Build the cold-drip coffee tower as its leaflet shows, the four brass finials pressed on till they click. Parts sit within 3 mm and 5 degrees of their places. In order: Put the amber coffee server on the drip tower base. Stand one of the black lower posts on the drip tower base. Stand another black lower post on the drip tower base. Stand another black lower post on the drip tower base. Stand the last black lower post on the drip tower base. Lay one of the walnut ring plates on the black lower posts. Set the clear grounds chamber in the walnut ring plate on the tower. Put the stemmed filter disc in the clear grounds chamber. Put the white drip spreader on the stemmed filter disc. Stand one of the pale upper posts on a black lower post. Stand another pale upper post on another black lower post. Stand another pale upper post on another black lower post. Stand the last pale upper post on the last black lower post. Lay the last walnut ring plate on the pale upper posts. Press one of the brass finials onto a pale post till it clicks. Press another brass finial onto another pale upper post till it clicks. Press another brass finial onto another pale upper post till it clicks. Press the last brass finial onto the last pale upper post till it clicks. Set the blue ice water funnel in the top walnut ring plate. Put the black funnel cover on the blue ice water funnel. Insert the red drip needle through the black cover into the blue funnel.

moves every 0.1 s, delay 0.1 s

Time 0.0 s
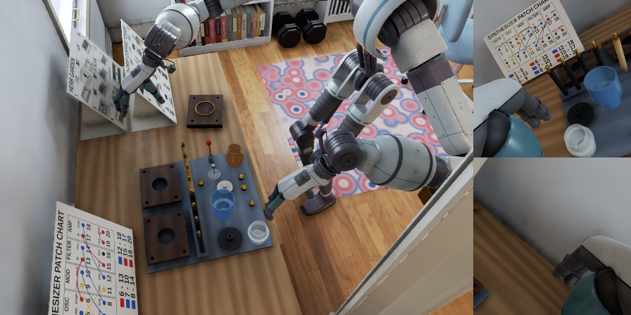C553 R416736486500600501409500460119t521486652i530630654m506630655e471708604 L541742388500600500591500541119t521513652i530370654m506370654e674720404

hold
R500494500e497487503 L499495500
R499483499500500501500e494464507 L499485500500500501500e500489499
R498469499499500502500e494443509 L499474499499500502500e500481500
R499464500e498437508 L500469499e500475500
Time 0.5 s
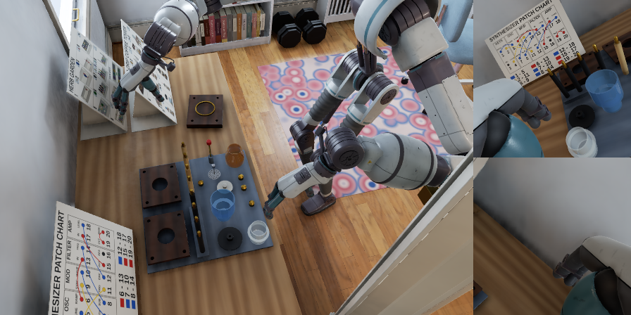C553 R415729485498600500409499460119t521486652i530630654m506630655e469695606 L540736387499600500591501541119t521513652i530370654m506370654e674716403

R501467500e502440506 L500469500e499474499
R501473500e505446504 L500473500e500474499
R501485501e508454502 L501483500e502477501
R501500501500500498500e511465501 L502495501501500498500e503482503
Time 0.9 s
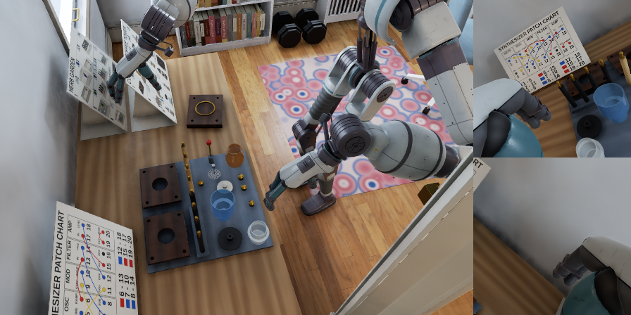C553 R416717485498600500409498460119t521486652i530630654m506630655e471673608 L540725387498600499591502541119t521513652i530370654m506370654e674705403

R501510501501500498500e507482500 L502504501e502490502
R501510500e502495500 L501505501
hold
hold
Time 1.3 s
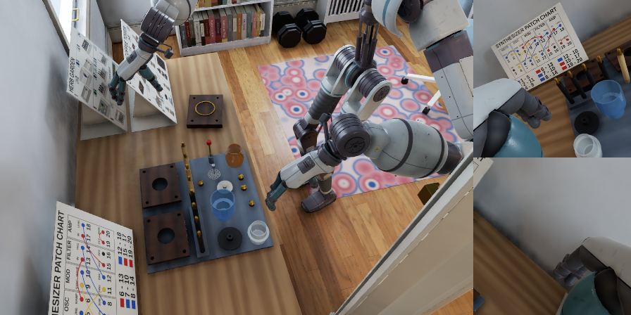C553 R416722486501600501409501460119t521486652i530630654m506630655e473669607 L541727388500600501591499541119t521513652i530370654m506370654e675703404

hold
hold
B500497500
B500491500
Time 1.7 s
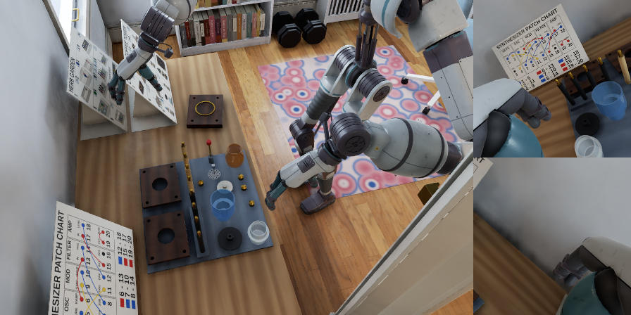C553 R416720486500600501409500460119t521486652i530630654m506630655e472668608 L541726388500600500591500541119t521513652i530370654m506370654e675703404

R499499501 B500483500
B500476500
B500470500
B500466500
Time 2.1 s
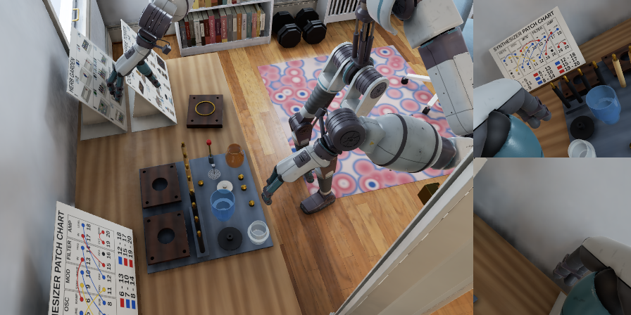C553 R412720494500600501409500460119t521486652i530630654m506630655e469668615 L537726396500600500591500541119t521513652i530370654m506370654e671703412

B500464500
B500464500
B500467500
B500472500
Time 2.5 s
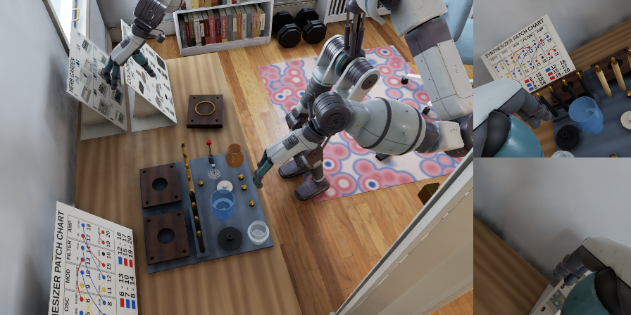C553 R406720507500600501409500460119t521486652i530630654m506630655e463668629 L531726409500600500591500541119t521513652i530370654m506370654e666703425

B500478500
L501501498 B500484500
hold
hold
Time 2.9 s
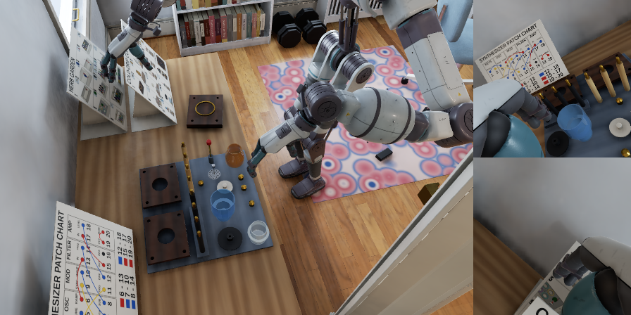C553 R404720514500600501409500460119t521486652i530630654m506630655e460668635 L528726416500600500591500541119t521513652i530370654m506370654e663703431

hold
hold
hold
hold
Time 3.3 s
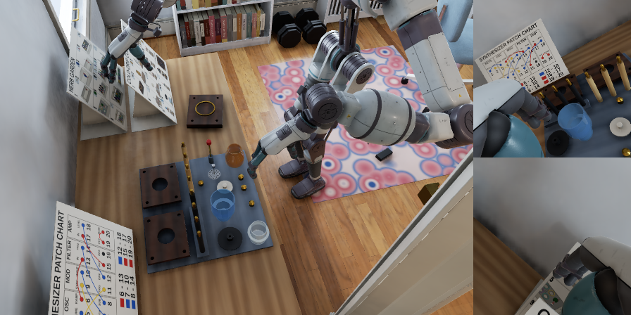C553 R404720513500600501409500459119t521486652i530630654m506630655e460668635 L529726414500600500591500541119t521513652i530370654m506370654e663703431

hold
R500500500
Li502500500m501500500
Li503500500m502500500
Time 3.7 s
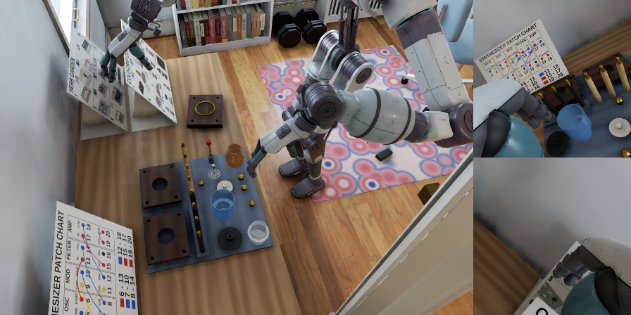C553 R404720513500600501409500460119t521486652i530630654m506630655e460668635 L529726415500600500591500541119t521514652i530371654m506370654e663703431

Li503500500m503500500
hold
hold
hold
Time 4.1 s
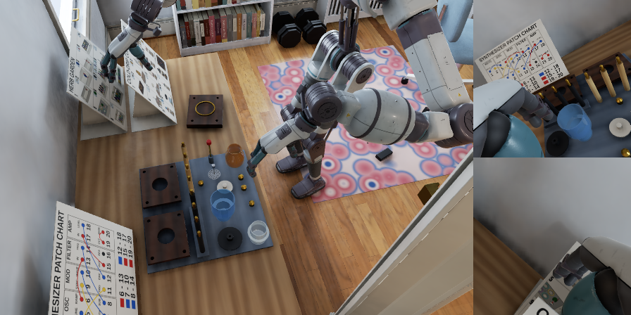C553 R404720513500600501409500460119t521486652i530630654m506630655e460668635 L529726415500600500591500541119t521514652i533371654m509370654e663703431

hold
R498489504 L495499509t500499500i500504501m500501500
R496476509 L488499520t500496501i500507501m500505500
R493460516 L481502531t500493501i500510501m500508500
R491454520 L478508537t500491501i501510500m500510500
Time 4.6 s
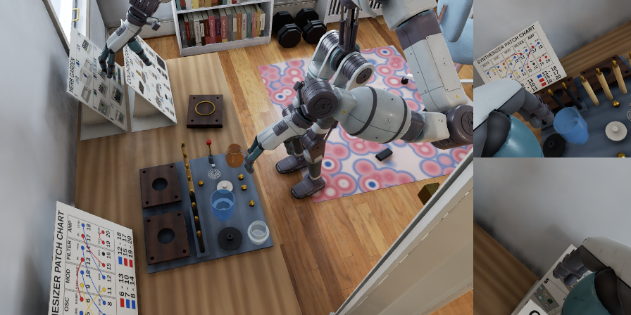C553 R403712516500600501409500459119t521486652i530630654m506630655e460664637 L525726421500600500591500541113t521510653i533378655m509375654e659704430

R489450523 L476513540499500501500t500489501i501510500m500510500
R489449523 L476517541t500489500i500510500m500511500
R489450525 L476521540t500489500i500510500m500511500
R488452527 L477523539500500501500t500490500i500511500m500511500
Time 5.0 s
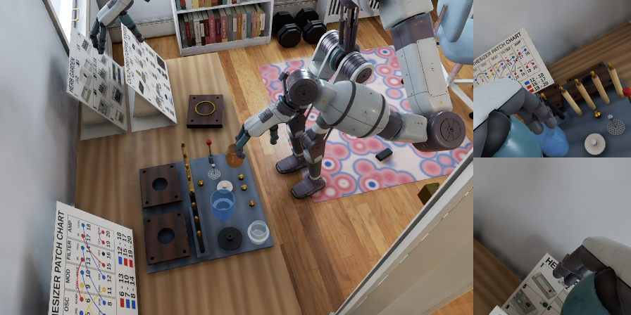C553 R399691525500600501409500459119t521486652i530630654m506630655e459655644 L515733438499600499591501541086t522496653i534391655m509388654e648713432

R486457530 L477525538t500490500i500504500m500511500
R485465532 L478527537t500491500i500504500m500505500
R488479527 L478530535500500501500t500497500i500503500m500505500
R491492520 L479532534t500497500
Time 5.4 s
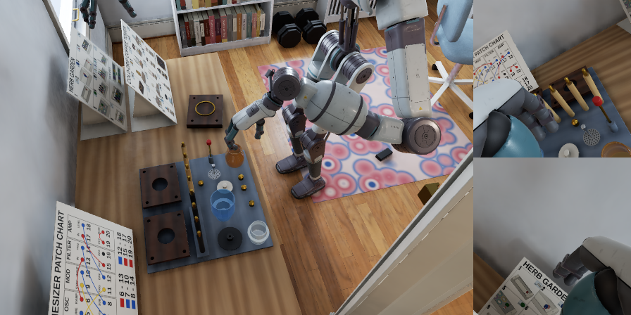C553 R393677538500600501409500460119t521486652i530630654m506630655e461648652 L506744453498600499591502541068t522486653i534398655m509397654e638724440

R495499511 L482533530t500497500m500503500
R496501506 L484531525499500501500t500501500m500501500
L489526517t500499500i500501500m500501500
R500501501 L494521510i500500499m501500500
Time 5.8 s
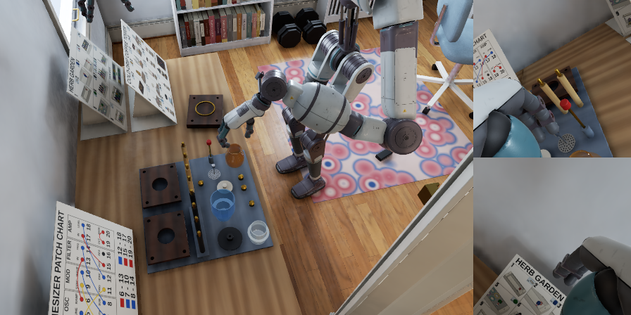C553 R392678541500600501409500460119t521486652i530630654m506630655e461648654 L500756464498600498591503541065t522485653i534400655m509400655e633733448

L498516504t500499500
L500513501i500499500
L500508500
Lm499500500
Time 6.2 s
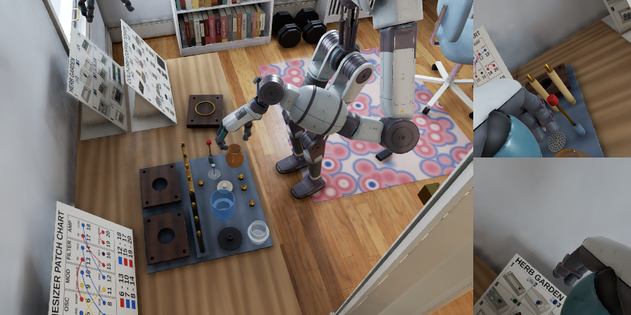C553 R392677541500600501409500460119t521486652i530630654m506630655e461648654 L499761465497600498591503541064t522484653i534399655m510400654e634735451

L500500500
hold
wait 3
R500500499 L500500499
hold
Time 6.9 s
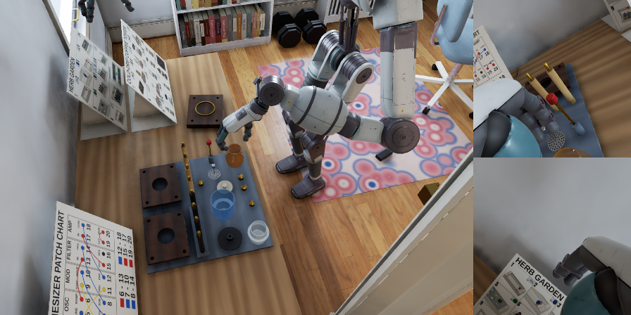C553 R392677541500600501409500460119t521486652i530630654m506630655e461648654 L499761465497600498591503541064t522484653i534399655m509400655e634735451

hold
hold
L499507500
L499515500501500500500
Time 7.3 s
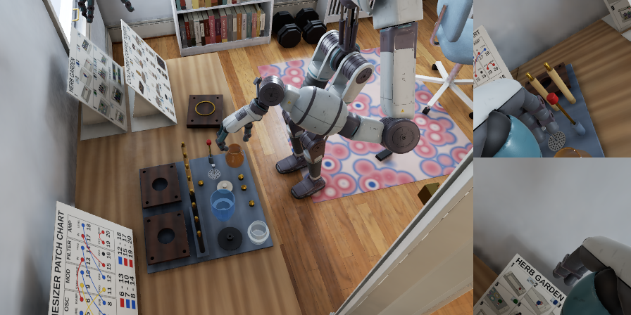C553 R392677541500600501409500460119t521486652i530630654m506630655e461648654 L499762464497600498591503541064t522484653i534399655m509400655e634735451

R500500500 L499520501
L500519500t500499500i500502500m500502500
L500518500t500495500i500505500m500505500
L500517500i500505500
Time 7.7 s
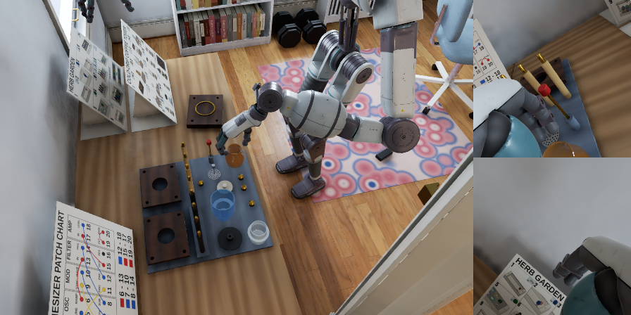C553 R392677541500600501409500460119t521486652i530630654m506630655e461648654 L499770464498600499591503541061t522483654i534401655m509402655e636736453

L500513501t500495500i500505500m500505500
L500509500t500496500i500505500m500505500
Lt500496500i500505500m500505500
Lt499496500i500505500m501500500
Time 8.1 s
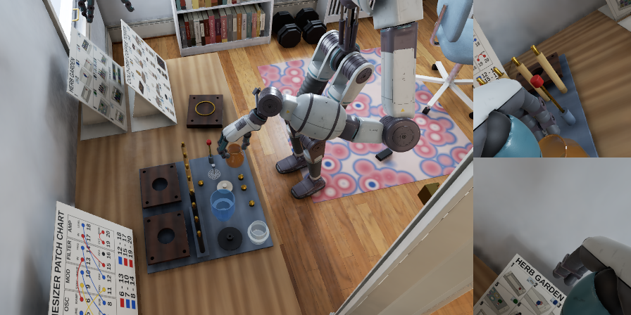C553 R392677541500600501409500460119t521486652i530630654m506630655e461648654 L499774464497600499591503541049t522478654i534408655m509408655e637737454

Lt499496500i500505500
Lt500501500i500502500
Lt501495499i500502499m500504499
Lt501489498i499505499m499507499
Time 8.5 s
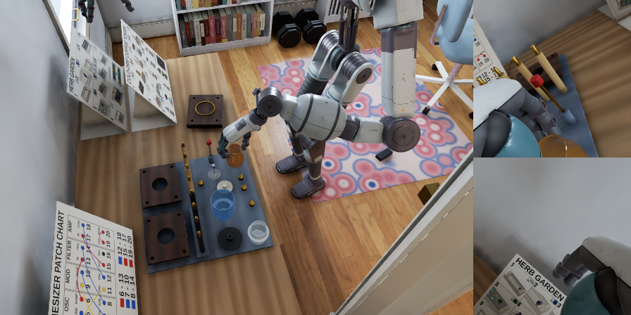C553 R392677541500600501409500460119t521486652i530630654m506630655e461648654 L499774464497600499591503541048t521477654i534410655m509407654e637737454

L500497500t501485497i499507498m499508498
L500492500i499507499
L500482500t501486498i499508499m500507499
L500475500
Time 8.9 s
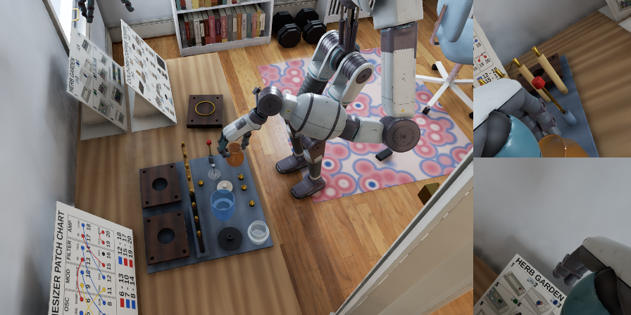C553 R392677541500600501409500460119t521486652i530630654m506630655e461648654 L499771464497600499591503541045t521475653i534411654m509409654e637736453

L500475500
L500481501m500507498
L501490500
L500495500
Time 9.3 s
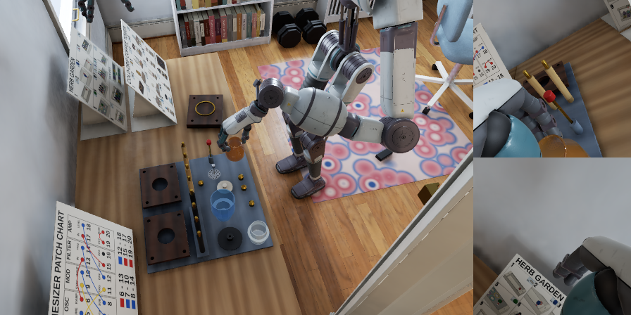C553 R392677541500600501409500460119t521486652i530630654m506630655e461648654 L499763465497600499591503541045t521475653i533411655m509410655e635735451

L500499500
hold
hold
L500488500
L500477501
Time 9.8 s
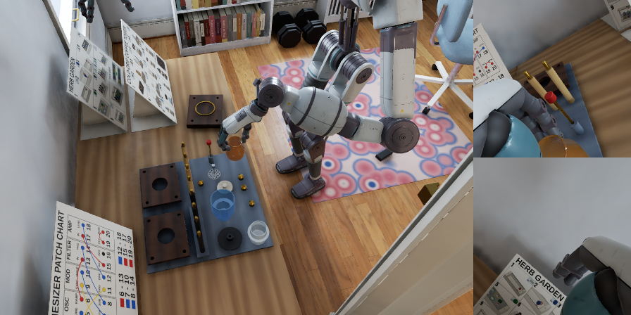C553 R392677541500600501409500460119t521486652i530630654m506630655e461648654 L499763465497600499591503541045t521475653i533411655m509410655e634735451

L499474503
L497482507
L491486518
L485487529
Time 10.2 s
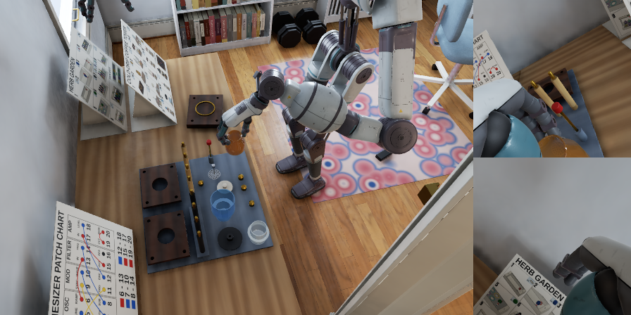C553 R392677541500600501409500460119t521486652i530630654m506630655e461648654 L498754466497600499591503541045t521475653i533411655m509410655e629735451

L480492540
L478497546
L476502549
L476504548
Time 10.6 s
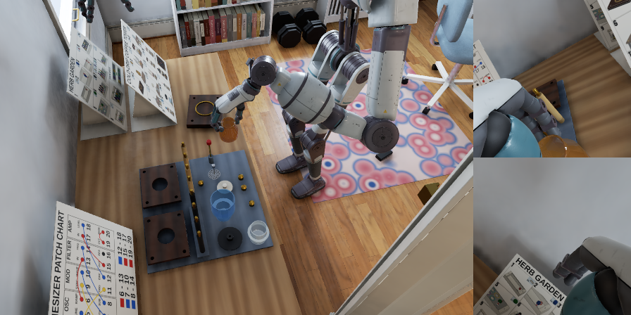C553 R392677541500600501409500460119t521486652i530630654m506630655e461648654 L491751483497600499591503541045t521475653i533411655m509410655e615742460

L476506548
L477507548500501501500e469512528
L477508548e470510528
L477509547e471509529
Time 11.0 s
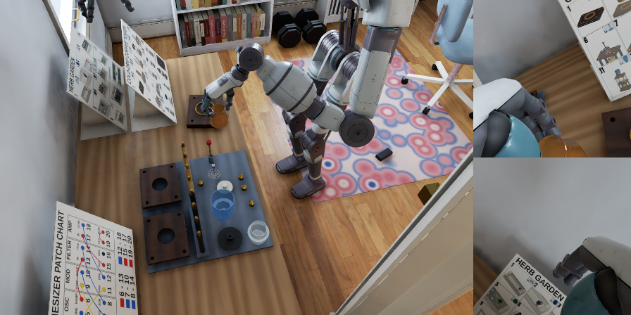C553 R392677541500600501409500460119t521486652i530630654m506630655e461648654 L481754502497600499591503541045t521475653i533411655m509410655e602747472

L476509547e471509532
L477510546e473507532
L479510542e476505529
L482507535e481504525
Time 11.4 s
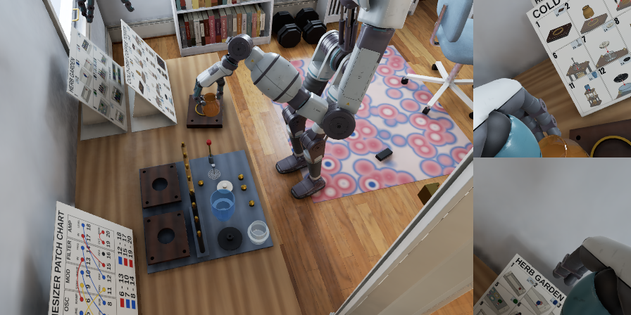C553 R392677541500600501409500460119t521486652i530630654m506630655e461648654 L472758521497600499591503541045t521475653i533411655m509410655e591750484

L488506526e487503518
L492504518e492502512
L496502508e496501506
Le499500502
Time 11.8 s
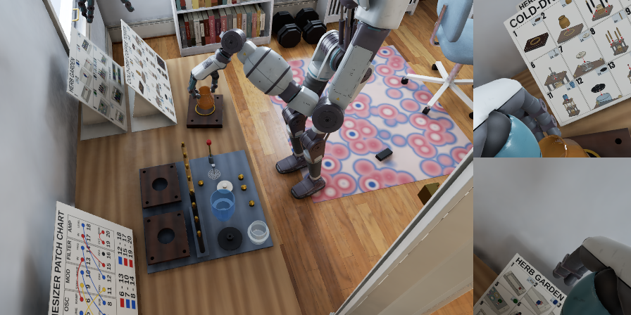C553 R392678541500600501409500460119t521486652i530630654m506630655e461648654 L467760531497600499591504541045t521475653i533411655m509410655e586751490

hold
hold
hold
L499511500e501497491
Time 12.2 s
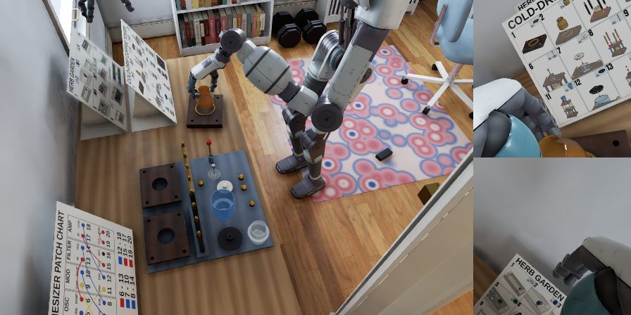C553 R392677541500600501409500460119t521486652i530630654m506630655e461648654 L467760531496600499591504540045t521475653i533411655m509410655e587751490

L498520500e504498489
L498520499e505499493
L499513500e505501499
L499508500e504501500
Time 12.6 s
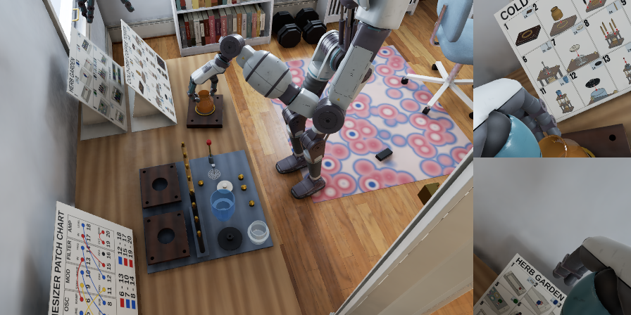C553 R392677541500600501409500460119t521486652i530630654m506630655e461648654 L467767531497600499591504540045t521475653i533411655m509410655e588750487

L500509500e504501500
L501506500
L500502500
hold
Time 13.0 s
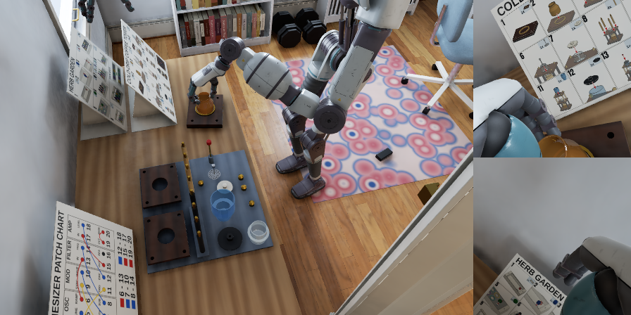C553 R392677541500600501409500460119t521486652i530630654m506630655e461648654 L467769531496600499591504540044t521475653i533411655m509410654e589751487

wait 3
L500500500t501493499i500503499m500503499
L500499500t501500500i500501500m500501500
Lt500501500i500499500m500499500
L500499500
Lt499500500i500499500m500499500
Lt500501500i500499500m500499500
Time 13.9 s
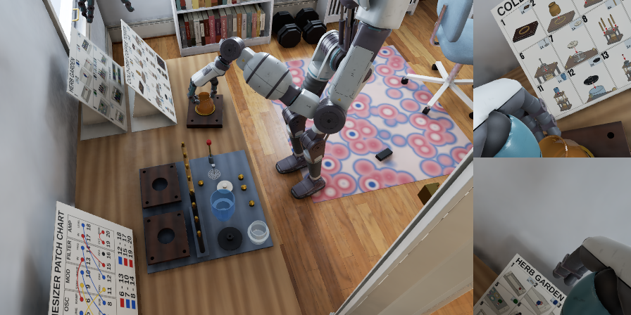C553 R392677541500600501409500460119t521486652i530630654m506630655e461648654 L467769531496600499591504540048t522477653i534410655m509408655e589751488

Lt500505500i500494500m500495500
Lt500506500i500493500m500494500
Lt500503500
Lt500499500i500499500m500500499
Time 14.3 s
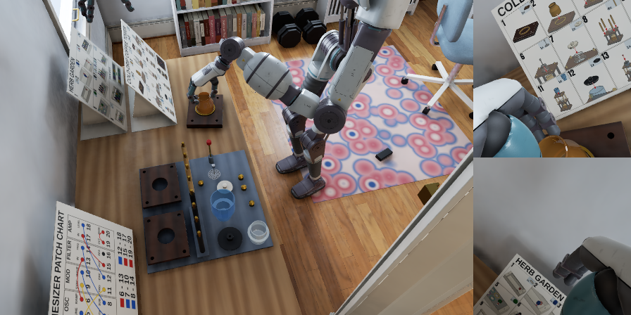C553 R392677541500600501409500460119t521486652i530630654m506630655e461648654 L467769531496600499591504540058t521482654i534404655m509403655e589751487

Lt500501500i500498500m500498500
Lt500501500
Lm500498500
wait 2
L500487500
L500476500
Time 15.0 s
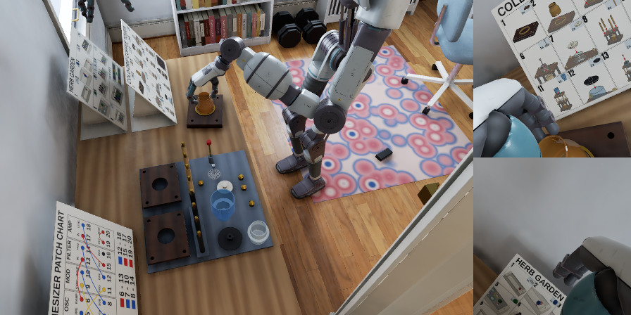C553 R392677541500600501409500460119t521486652i530630654m506630655e461648654 L467769531496600499591504540061t521483654i534401655m509401654e588751488

L500476499
L500487494
L500489478
L499485465e502493476
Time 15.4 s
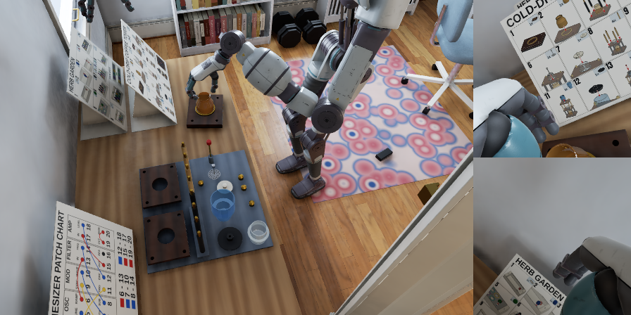C553 R392678541500600501409500460119t521486652i530630654m506630655e461648654 L467761530496600499591504540061t521483654i534401655m509401654e586750486

L500488471
L500495487
L500500499
hold
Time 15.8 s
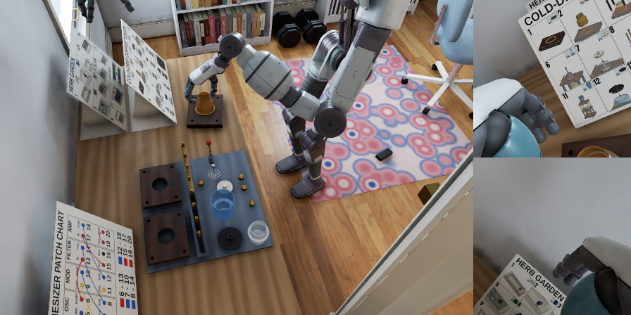C553 R392678540500600501409500460119t521486652i530630654m506630655e461648654 L467757520496600499591504540061t521483654i534401655m509401654e587748481

hold
hold
hold
L500500499
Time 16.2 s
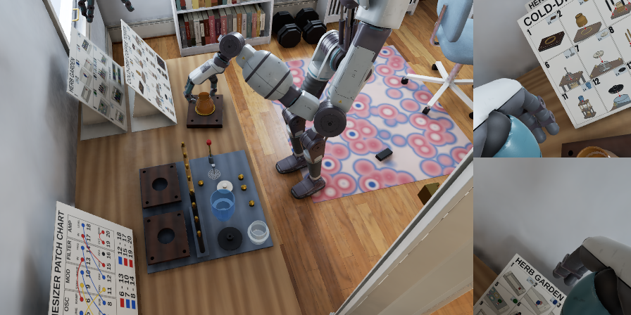C553 R392677541500600501409500460119t521486652i530630654m506630655e461648654 L466757520496600499591504540061t521483654i534401655m509401654e587748481

hold
hold
hold
hold
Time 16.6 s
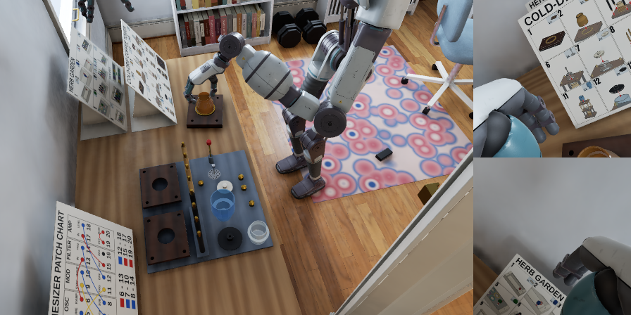C553 R392677541500600501409500460119t521486652i530630654m506630655e461648654 L466757520496600499591504540061t521483654i534401655m509401654e587748481

hold
Lt500504500i499495501m499506498
Lt500513501i495485501m498521487
Lt500523500i494478500m498537465
Lt500525499i493477498m500537449
Lt500518498i492487498m501520458
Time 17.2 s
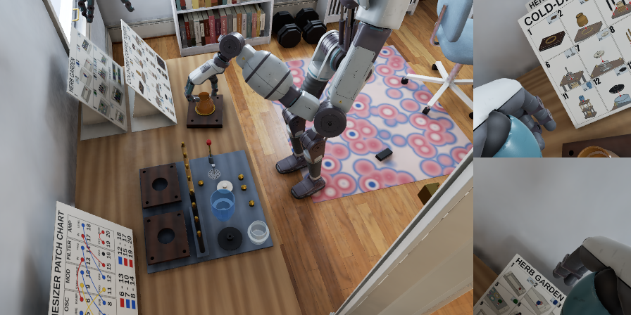C553 R392677541500600501409500460119t521486652i530630654m506630655e461648654 L466757520496600499591504540072t521500654i529382656m508432629e587748481

Lt500510498i497492498m500507476
Li496497499m501502492
Lm500501495
L500500499t500497501i498502500m501500497
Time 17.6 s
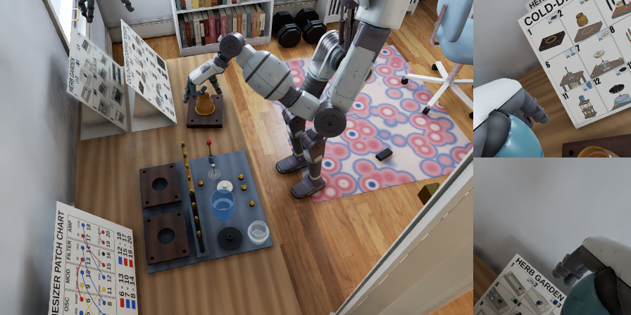C553 R392677541500600501409500460119t521486652i530630654m506630655e461648654 L466757520496600499591504540085t521514652i523371653m508446596e587748481

L500497491t500493502i499505502
L500494481t500490502i500508502
L500490471t500489500i500510501
L500489465t500490499i500511500
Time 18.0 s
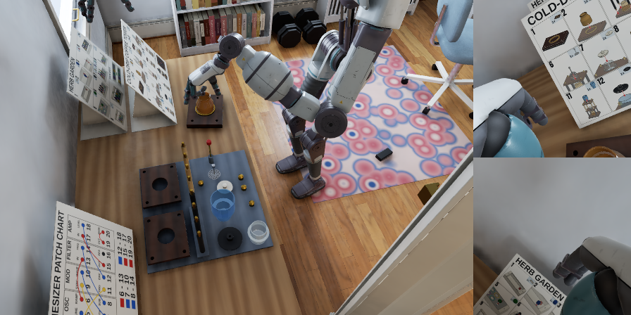C553 R392677541500600501409500460119t521486652i530630654m506630655e461648654 L466756516496600499591504540073t521505654i521378655m509446593e588747477

L500488461t500491499i500510500
L500488458t500491500i500510500e507489474
L500488457t500491500i500510498e507488473
L500489456t500491496i500511492e507488475
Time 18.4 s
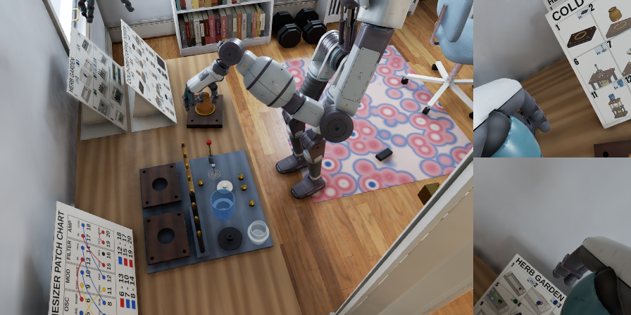C553 R392677541500600501409500460119t521486652i530630654m506630655e461648654 L466751500496600499591504540055t522494653i522392655m509446593e590742467

L499490456t501489489i502510486e507489477
L499489456t502490484i503509483e507488478
L499490456t502493487i503509488e508488478
L500492456t501494490i501509495e509488479
